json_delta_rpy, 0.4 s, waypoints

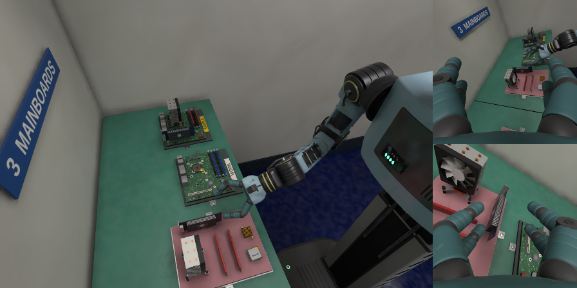R 487 -173 139, 88 -5 -47, 19 -88 44, 57, tips 19 -35 131, 19 38 132, -19 38 132, -19 -38 132. L 425 225 418, 38 -91 -18, -88 -30 -36, 112, tips 19 66 131, 19 -66 131, -19 -66 131, -19 66 131. Base. Camera 611 205 813, -18 -67 -72, -96 27 -1

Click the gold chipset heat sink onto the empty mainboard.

{"right": {"position": {"x": -36.5, "y": 31.8, "z": -44.3}, "rotation": {"roll": 14.6, "pitch": 11.2, "yaw": -8.0}, "grip": 0.27, "thumb": {"thumb_x": 0.0, "thumb_y": 13.4, "thumb_z": -2.0}, "index": {"index_x": 0.0, "index_y": -20.2, "index_z": -3.0}, "middle": {"middle_x": 0.0, "middle_y": -20.0, "middle_z": -3.0}, "ring": {"ring_x": 0.0, "ring_y": 20.0, "ring_z": -3.0}}, "left": {"position": {"x": 0.0, "y": -0.2, "z": 0.0}}, "base": {"forward": 0.0, "left": -0.4, "turn_left": 0.0}}
